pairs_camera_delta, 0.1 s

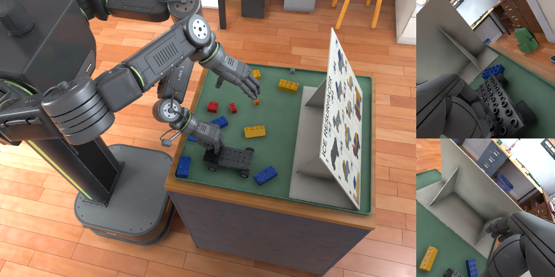R 74 -130 875, 10 52 85, 97 16 -21, 81, tips 13 -10 103, 18 89 104, 3 90 105, -11 90 102, -24 88 86. L 23 37 1039, 29 55 78, -92 -7 39, 0, tips 18 -37 68, 15 -40 104, 5 -37 63, -9 -34 56, -19 -33 50. Base. Camera 958, -10 -52 -85

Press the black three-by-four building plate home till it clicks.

R: position x=+1 y=+1 z=+0 rotation rx=-0.1 ry=-0.1 rz=+0.1 | L: position x=+1 y=+7 z=+12 rotation rx=+0.7 ry=-0.7 rz=+0.5 thumb thumb_x=+0 thumb_y=+1 thumb_z=+0 index index_x=-1 index_y=-4 index_z=+1 middle middle_x=+0 middle_y=+0 middle_z=+1 ring ring_x=+0 ring_y=+0 ring_z=+0 little little_x=+0 little_y=+0 little_z=+0 | base forward=+0 left=+0 turn_left=+0.0
